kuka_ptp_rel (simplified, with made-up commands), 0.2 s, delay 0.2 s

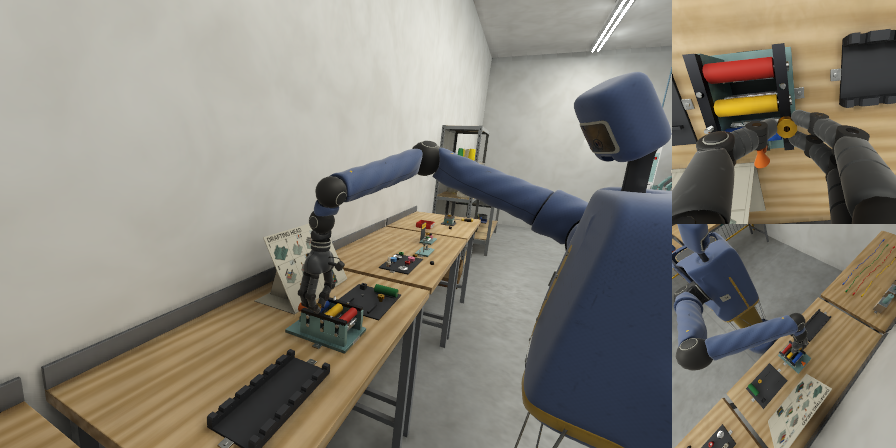R joints 110 6 -108 92 -73 19 87, 746 140 982, 0 0 -100, 1 100 0, 14, tips 0 -19 176, 15 19 178, -15 18 178. Torso joints 656. Base. Camera 124 909 1455, 58 -79 -21, -80 -60 5

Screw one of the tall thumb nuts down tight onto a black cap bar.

PTP_REL {A1 -1.69, A2 0.29, A3 2.28, A4 -0.34, A5 -2.44, A6 -1.62, A7 20.44}
GRIP(0.0)
